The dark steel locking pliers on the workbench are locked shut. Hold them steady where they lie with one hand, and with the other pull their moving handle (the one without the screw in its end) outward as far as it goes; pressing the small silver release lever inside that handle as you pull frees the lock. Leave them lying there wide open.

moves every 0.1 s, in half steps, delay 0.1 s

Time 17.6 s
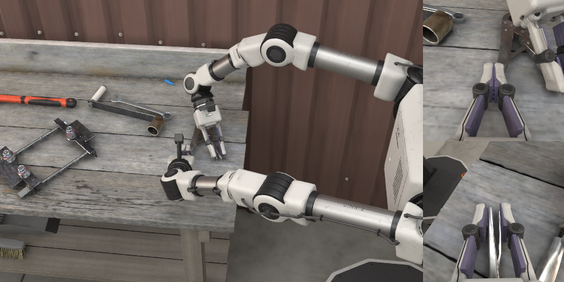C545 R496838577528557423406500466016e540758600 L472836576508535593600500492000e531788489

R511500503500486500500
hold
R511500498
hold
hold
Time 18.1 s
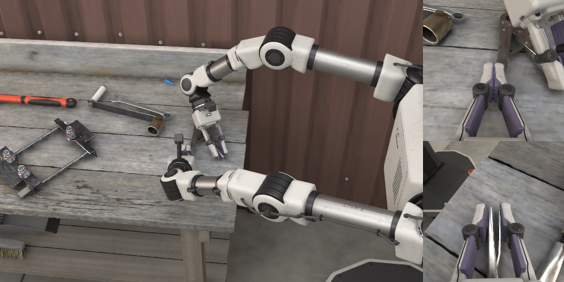C545 R496838577533558426409499459016e540760599 L472836576508535593600499491000e531787489

R508500498499498498512
R508500498500500500500 L505518497
R505496497 L505514497
R499492498 L505508497
R497480499 L506494494
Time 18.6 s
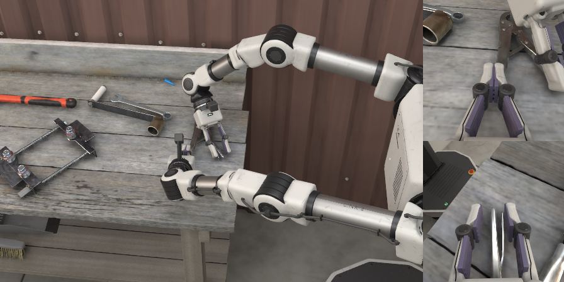C545 R497838577533558426409499459029e540759599 L472836576508536593600500491000e531787489

R500464500500500500529 L505476488
R505436504500506500500 L504448467
R512412512500512500540 L504424444499500503540
R520400530500522500539 L508420423498500501540
R526406545500530500500 L511426412500500500540
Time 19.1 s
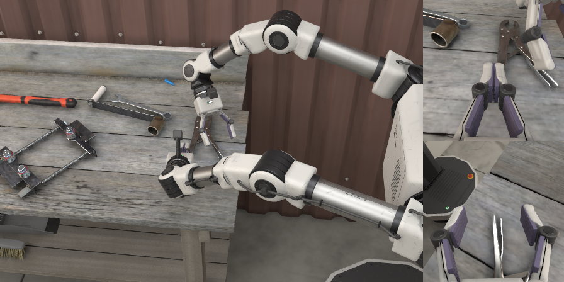C545 R498824579529558424407499464080e543748601 L471826569507537593600500493006e530768489

R527422554500530500500 L510438411500502500540
R526436552500526500500 L508450419500502500540
R519462533502516499500 L506470448499502498540
L505488476499502498525
R502498499
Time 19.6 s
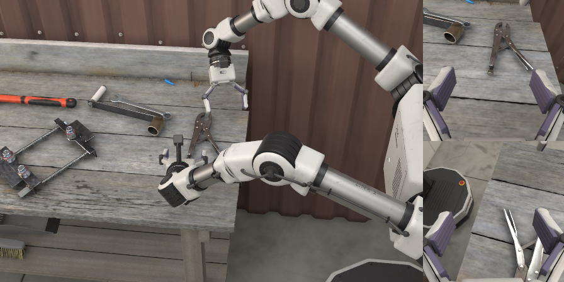C545 R503809590512558420401499484096e557730614 L473814552506537593600500493096e530747482

hold
hold
hold
hold
hold
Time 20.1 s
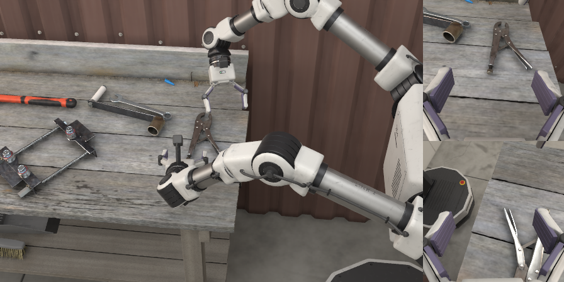C545 R503809590513559420401499484096e558730614 L473814552507537592600500492096e530746481

L502498499
hold
hold
hold
hold
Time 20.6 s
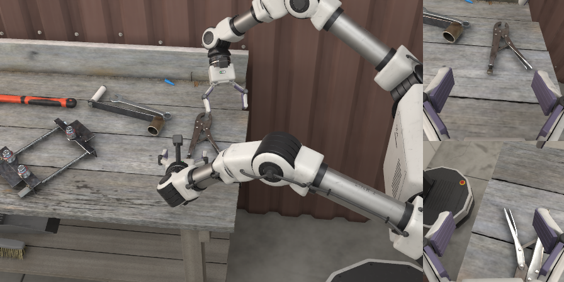C545 R503809590513559420401499484096e557730614 L473814552507537592600500492096e530747482

hold
hold
hold
hold
hold
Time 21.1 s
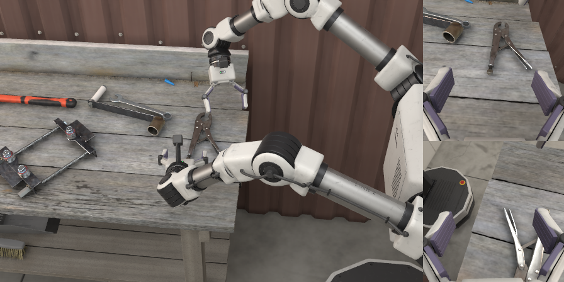C545 R503809590513559420401499484096e557730614 L473814552507537592600500492096e530746482

done
